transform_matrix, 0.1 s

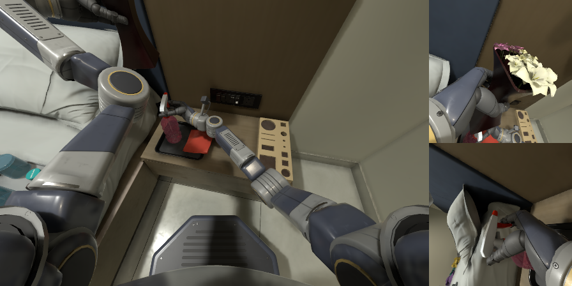R 612 216 194, -9 99 9, 97 11 -20, 92, tips 15 -7 124, 21 98 127, 4 102 125, -12 102 122, -28 101 104. L 622 236 509, 3 -91 -42, -100 -3 -1, 45, tips 15 -19 124, 21 -79 125, 4 -79 125, -12 -80 121, -27 -80 109. Base. Head 0 54. Camera 107 1 651, 58 0 -82, 0 -100 0
right matrix: 0.208 0.974 -0.091 0.612 -0.072 0.108 0.992 0.216 0.975 -0.200 0.093 0.194; gripper: 0.092; thumb: 0.015 -0.007 0.124; index: 0.021 0.098 0.127; middle: 0.004 0.102 0.125; ring: -0.012 0.102 0.122; little: -0.028 0.101 0.104
left matrix: 0.006 -1.000 0.025 0.622 -0.422 -0.025 -0.906 0.236 0.907 -0.005 -0.422 0.509; gripper: 0.045; thumb: 0.015 -0.019 0.124; index: 0.021 -0.079 0.125; middle: 0.004 -0.079 0.125; ring: -0.012 -0.080 0.121; little: -0.027 -0.080 0.109
base: 0.000 0.000 0.000
head: -0.001 0.950

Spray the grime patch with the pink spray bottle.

right matrix: 0.208 0.974 -0.091 0.611 -0.071 0.108 0.992 0.216 0.975 -0.200 0.092 0.194; gripper: 0.093; thumb: 0.015 -0.004 0.124; index: 0.021 0.105 0.125; middle: 0.004 0.098 0.125; ring: -0.012 0.098 0.122; little: -0.028 0.100 0.105
left matrix: 0.006 -1.000 0.026 0.622 -0.422 -0.026 -0.906 0.236 0.906 -0.006 -0.422 0.511; gripper: 0.030; thumb: 0.019 -0.063 0.106; index: 0.020 -0.051 0.119; middle: 0.004 -0.066 0.122; ring: -0.012 -0.074 0.121; little: -0.027 -0.078 0.109
